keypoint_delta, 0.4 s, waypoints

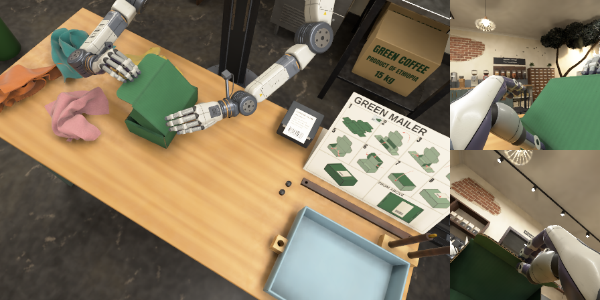R -224 706 586, 87 21 -45, 20 -98 -8, 0, tips 16 39 124, 21 51 125, 5 51 125, -13 50 122, -27 49 109. L -95 776 477, -90 43 -6, 31 72 62, 96, tips 15 10 124, 21 -104 124, 4 -104 125, -13 -104 122, -28 -103 103. Base. Camera 884, 6 90 43, 100 -7 0

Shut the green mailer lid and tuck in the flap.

R530499487505479498502478499t504535482i498483491m499492496r501494497l500500500 L500500500498497497502504502t500499500i500500500m500500500r500500500l500499500 B500500500
